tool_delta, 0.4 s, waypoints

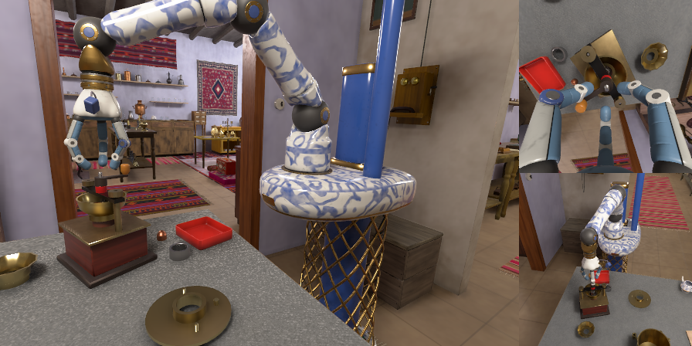R -338 117 585, -1 100 -5, -99 -1 12, 41, tips 0 -28 147, 25 14 146, -25 14 147. Base. Camera 1140, 1 22 98, 100 -4 0

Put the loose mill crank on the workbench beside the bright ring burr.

R501501510499501498501t500500500i500500500m499499500 B500500500
